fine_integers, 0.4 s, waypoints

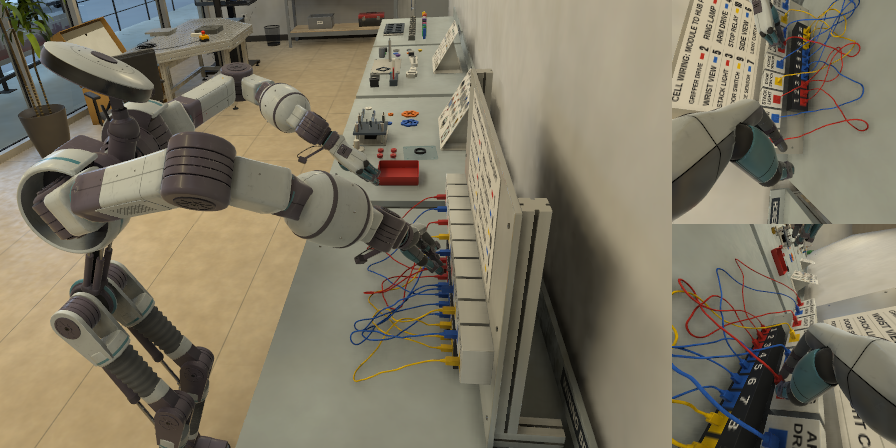R 889 -43 1039, 63 2 -77, 5 100 7, 0, tips 20 44 153, 24 73 155, 9 55 79. L 688 371 1079, 49 42 -77, -70 71 -5, 9, tips 21 -37 153, 23 -79 155, 9 -54 93. Base. Camera 837 -1181 1830, -15 85 -50, 99 14 -6
88885,-4296,103903,945,24557,566,0,2038,4386,15328,2397,7261,15513,892,5537,7868,68803,37122,107894,-9597,22688,2785,936,2122,-3691,15334,2326,-7895,15463,860,-5439,9283,0,0,0

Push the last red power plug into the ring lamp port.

89494,-4322,103908,940,24548,568,0,2366,6640,14543,2797,4965,14638,892,5536,7856,68811,37093,107915,-9593,22687,2784,983,2056,-3675,15357,2298,-7962,15537,832,-5443,9230,1,-4,1
